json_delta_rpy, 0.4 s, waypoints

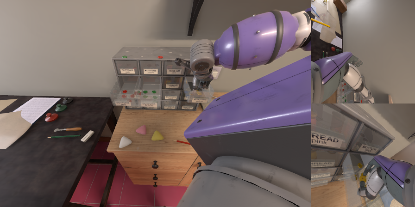R 253 -496 197, -1 1 -100, 2 -100 -1, 10, tips 17 29 107, 18 63 108, 6 45 65, -10 42 58. L 316 72 598, 30 -95 10, -91 -25 34, 96, tips 15 12 123, 21 -106 124, 4 -106 125, -13 -107 122. Camera 103 -59 499, 52 -53 -67, -71 -71 0

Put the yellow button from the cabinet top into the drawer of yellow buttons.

{"right": {"position": {"x": 2.7, "y": -3.0, "z": -18.9}, "rotation": {"roll": 0.3, "pitch": -0.4, "yaw": 0.0}, "grip": 0.00, "thumb": {"thumb_x": -0.1, "thumb_y": 3.4, "thumb_z": -1.8}, "index": {"index_x": 0.8, "index_y": -4.7, "index_z": -2.0}, "middle": {"middle_x": 0.0, "middle_y": 0.1, "middle_z": 0.0}, "ring": {"ring_x": 0.0, "ring_y": 0.0, "ring_z": -0.1}}, "left": {"position": {"x": -0.1, "y": 0.3, "z": 0.0}}}
